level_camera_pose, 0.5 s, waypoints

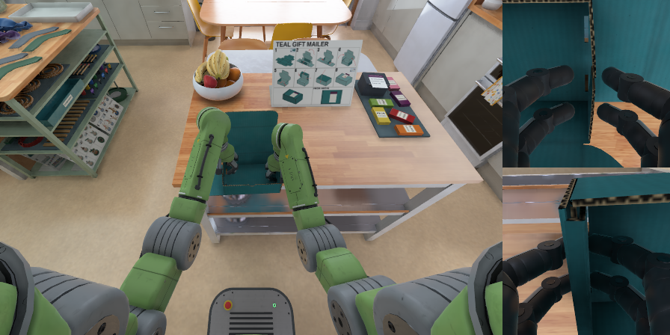R 103 702 450, -1 99 10, -100 -1 -2, 4, tips 18 -13 144, 18 8 143, -18 8 143, -18 -12 144. L -102 643 447, 0 99 11, -100 0 -1, 22, tips 18 20 145, 18 -18 145, -18 -18 145, -18 18 145. Base. Head 0 55. Camera 728, 0 82 57, 100 0 0
R526676362499599510400499498004t500500500i500500500m500500500r500500500 L475661362500599511400500499022t500500500i500500500m500500500r500500500 B500500500 E500500

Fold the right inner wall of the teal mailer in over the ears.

R524676364499600507400500498008t500499500i500502500m500502500r500499500 L455658353524597508403524500045t501511501i500487501m500487501r500512501 E501500
